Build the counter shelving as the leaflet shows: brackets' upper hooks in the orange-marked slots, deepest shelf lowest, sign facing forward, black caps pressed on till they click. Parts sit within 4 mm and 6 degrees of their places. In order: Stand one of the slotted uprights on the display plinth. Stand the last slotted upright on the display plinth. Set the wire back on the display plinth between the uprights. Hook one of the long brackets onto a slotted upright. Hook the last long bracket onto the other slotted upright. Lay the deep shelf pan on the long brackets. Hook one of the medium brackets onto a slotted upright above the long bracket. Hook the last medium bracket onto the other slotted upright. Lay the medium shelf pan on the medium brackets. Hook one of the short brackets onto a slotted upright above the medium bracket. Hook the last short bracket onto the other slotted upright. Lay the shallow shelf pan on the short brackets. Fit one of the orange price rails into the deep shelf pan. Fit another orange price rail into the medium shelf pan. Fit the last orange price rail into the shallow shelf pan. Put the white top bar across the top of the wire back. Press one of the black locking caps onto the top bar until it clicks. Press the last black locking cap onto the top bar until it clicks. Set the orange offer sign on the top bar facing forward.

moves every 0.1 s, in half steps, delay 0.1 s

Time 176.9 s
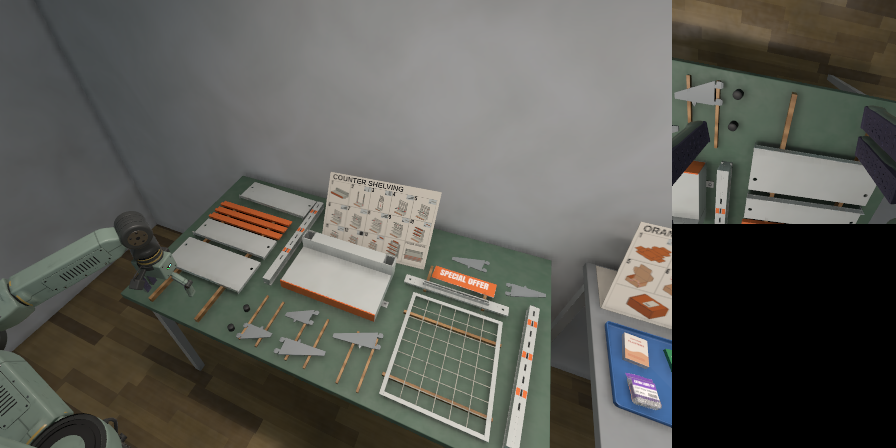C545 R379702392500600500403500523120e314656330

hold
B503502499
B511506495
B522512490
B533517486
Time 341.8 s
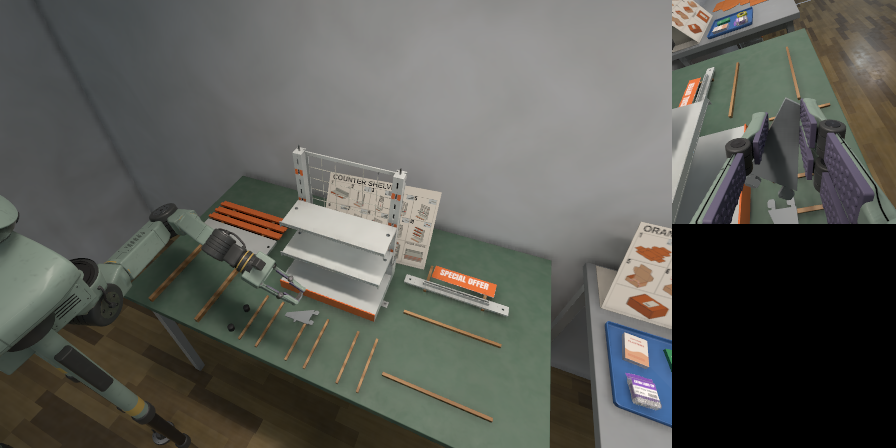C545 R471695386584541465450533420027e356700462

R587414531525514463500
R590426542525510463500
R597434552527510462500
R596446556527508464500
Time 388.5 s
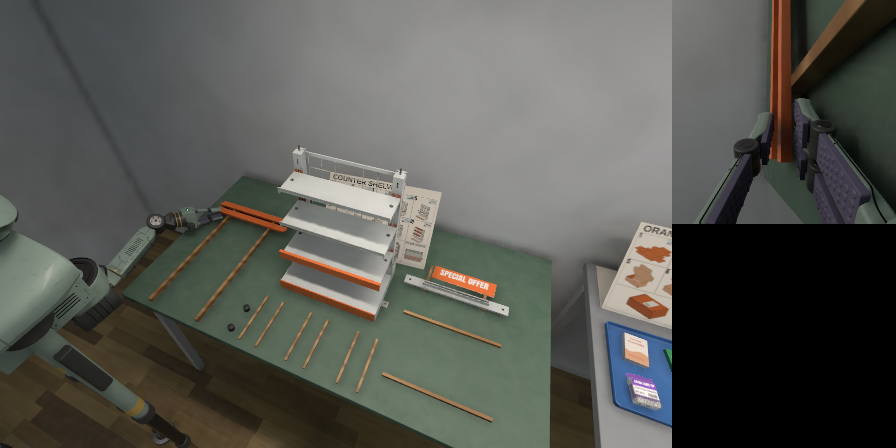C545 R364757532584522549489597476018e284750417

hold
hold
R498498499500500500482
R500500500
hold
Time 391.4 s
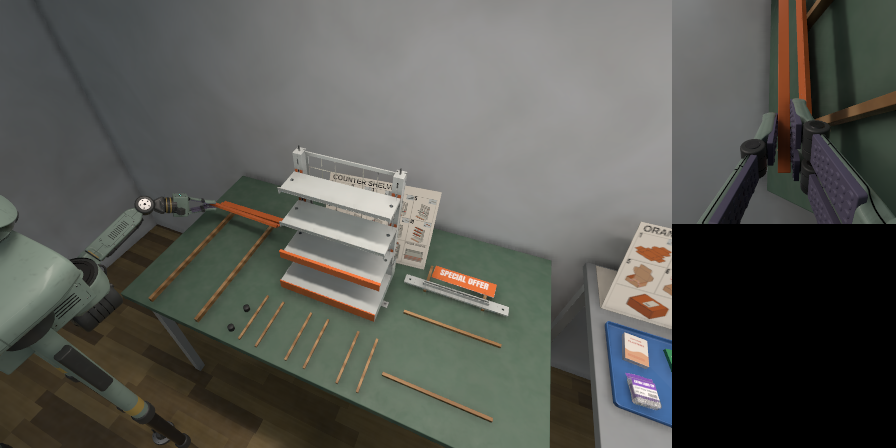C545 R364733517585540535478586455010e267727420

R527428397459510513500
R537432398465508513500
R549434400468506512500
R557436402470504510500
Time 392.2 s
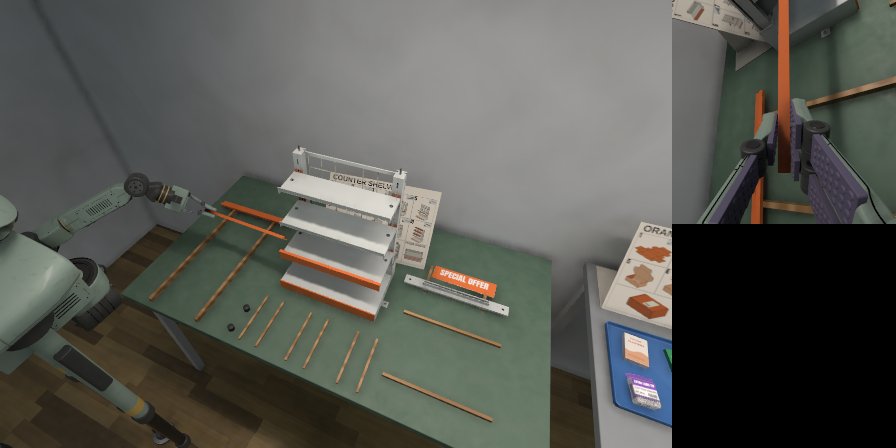C545 R385707477577563509463555425010e263691427

R587452419480498511500
R592454424480500511500
R597458428478500512500
R600460433478498512500
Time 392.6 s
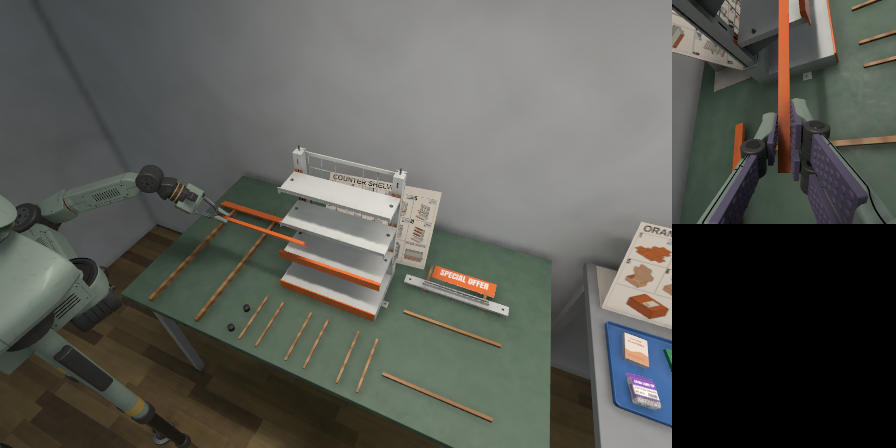C545 R404698461571571500460540417010e275670437

R603464436478498512500
R604466442478498512500e613442555
R609468445475498514500e628472563
R610472450477498516500e638496564
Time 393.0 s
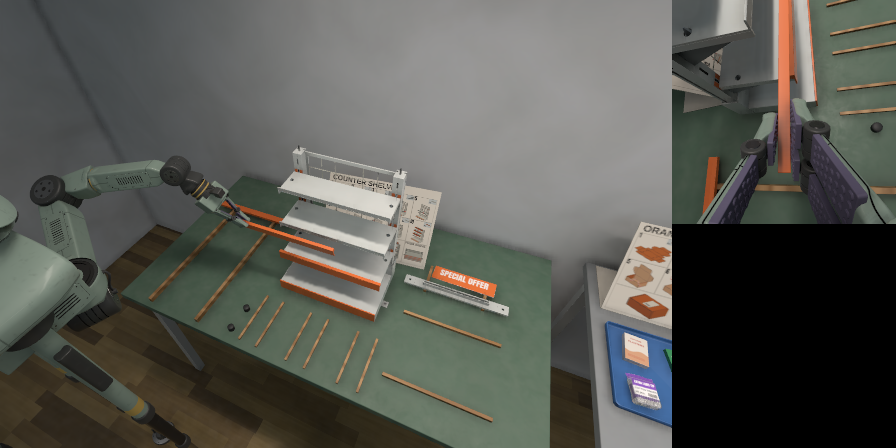C545 R426690448562577489458521412010e299657449

R614474451475498516500e647502554
R612476457477498514500e645506539
R600482470480498511500e628502524
R580488489485498508500e599498509
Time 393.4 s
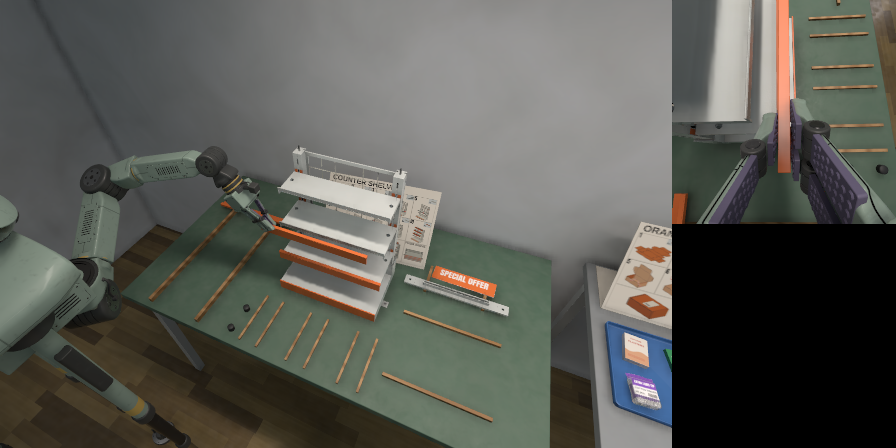C545 R449686439553582476458501409010e329657458

R551492512493498504500e560500502
R526496526
R511498522
hold
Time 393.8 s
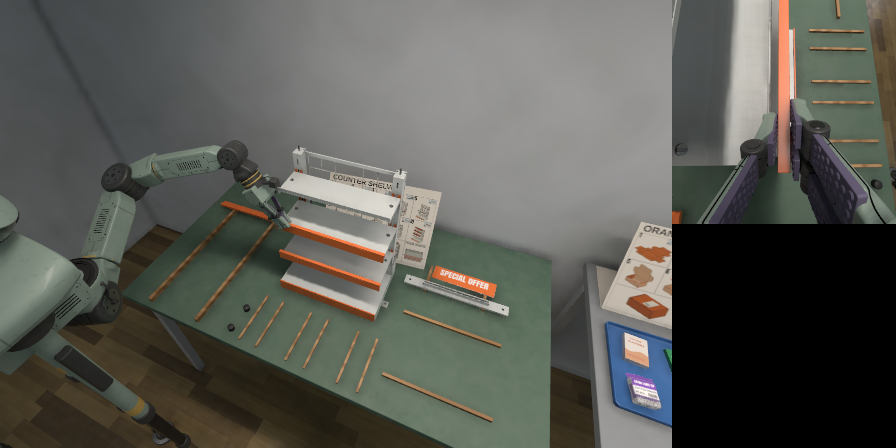C545 R456684442551582474458497409010e338658458

hold
hold
R497500510499500498500
R498500516499498498500
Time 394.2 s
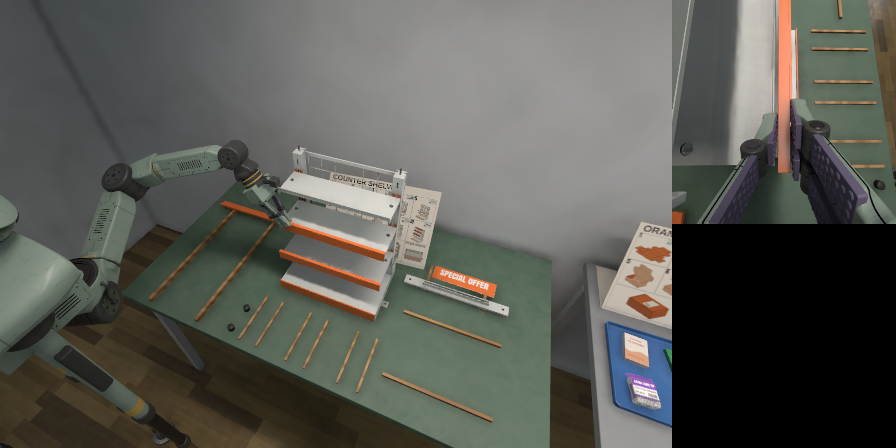C545 R456685443552582474458497409010e337658458

R500502516
R503504513501498498500
R502510507499498496500
R501514504
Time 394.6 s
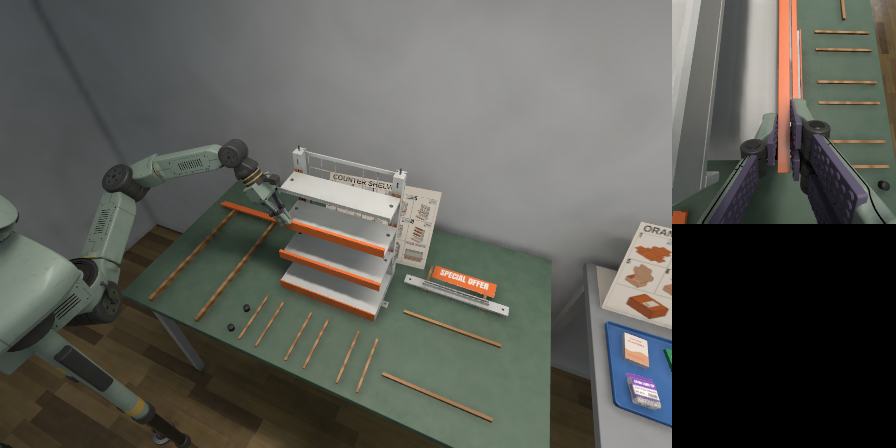C545 R456686445553580474459497409010e337660459

R504512501499498496500
R511506499
R511504499
R506504500502498501500
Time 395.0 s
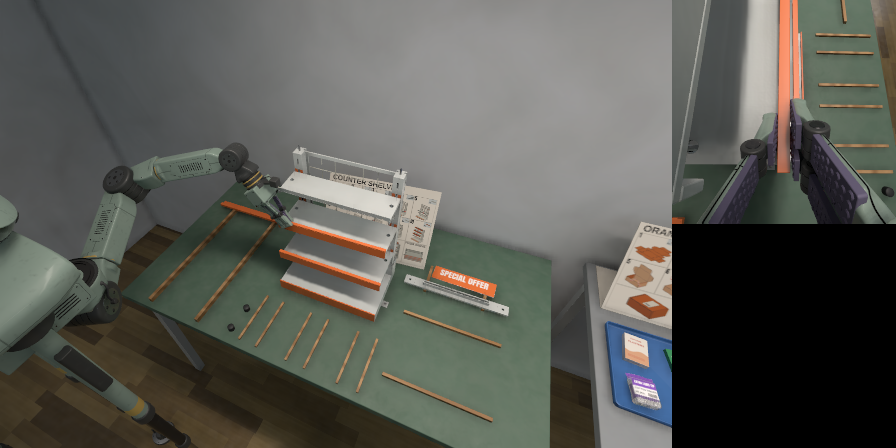C545 R458687445554580473459497409010e337661459

R501506502501498502500
R499506502501500504500
R499506504501500504500
R497504503
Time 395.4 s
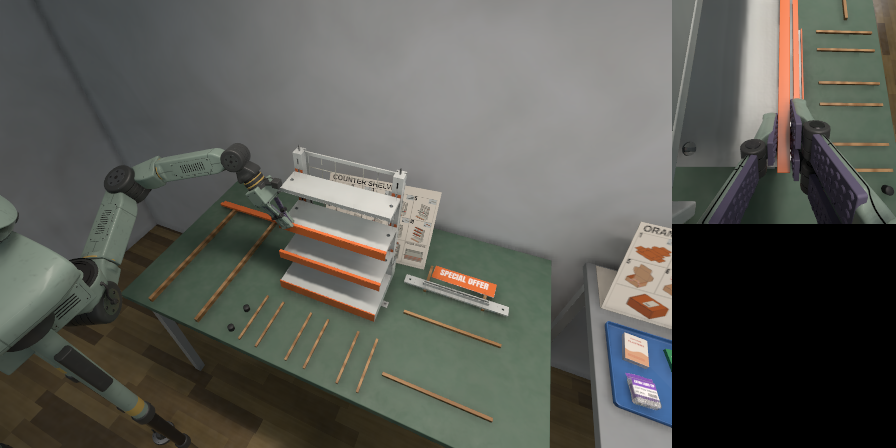C545 R458688445552581474459497409010e338660459

R497504503502500501500
hold
R499504502
hold
R499504502499500502510
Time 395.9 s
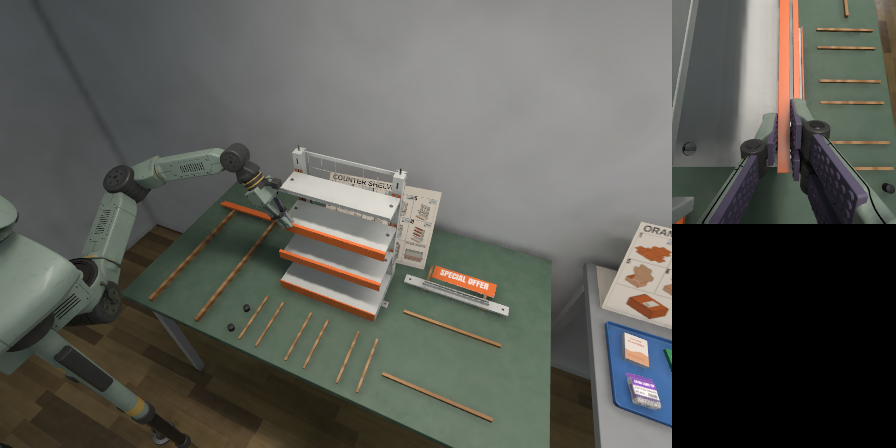C545 R457688445553581475459498409010e337660459

R499504502499500502508
hold
hold
R499502502
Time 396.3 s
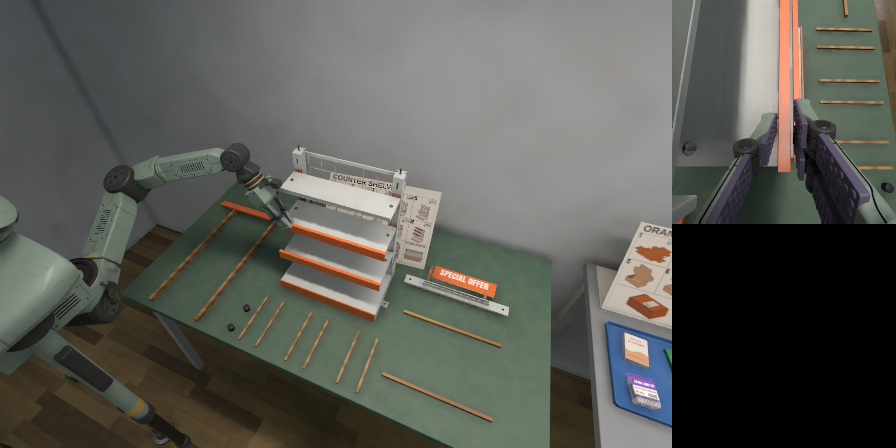C545 R457688445552581474459497409017e337660459

R492490506
R483478510
R481472509
R484474506
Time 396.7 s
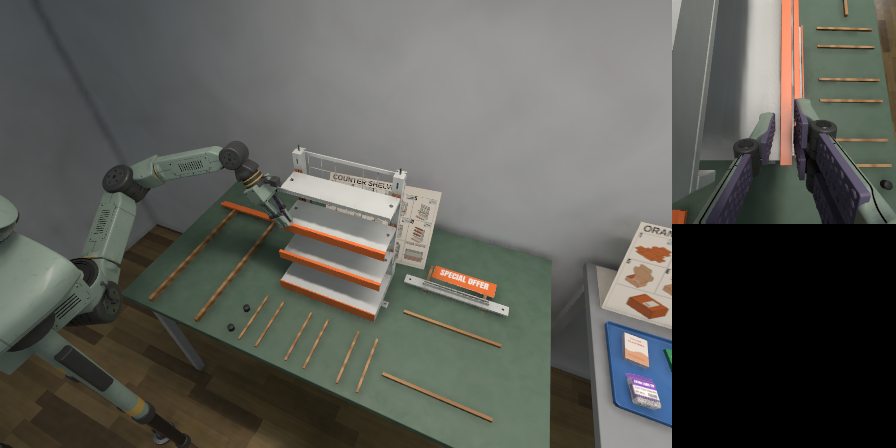C545 R455685446552581474459497409018e335659459

R491486502
R498494501
hold
hold
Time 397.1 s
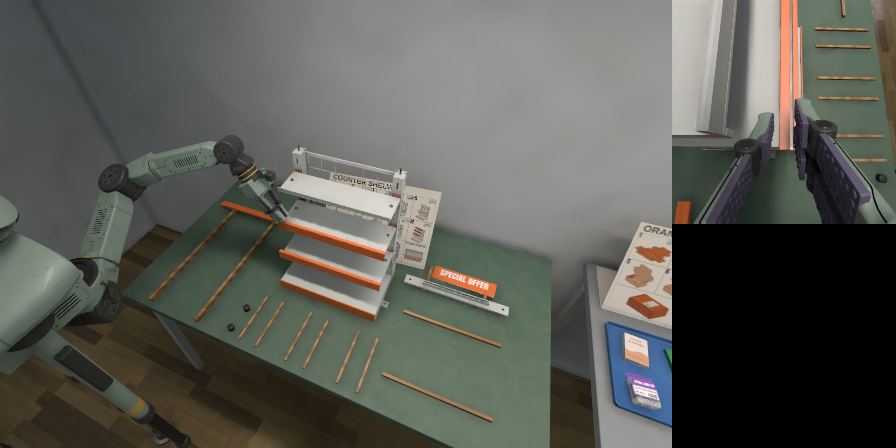C545 R453683447552581474459497409018e335658458

hold
hold
R477498508501502502500
R450496517501506504500
R419490531501508504500
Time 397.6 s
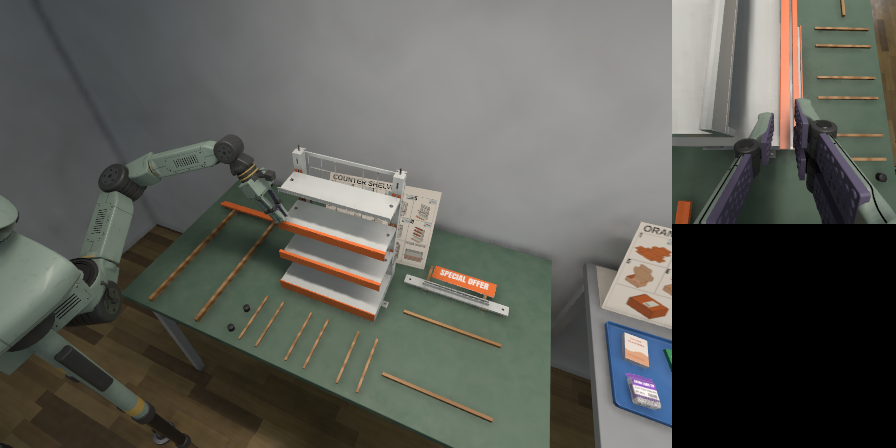C545 R450682448551582474458497409018e331658458

R400488538502510507500
R388486545504512507500
R384486550507512510500
R381486560511512511500
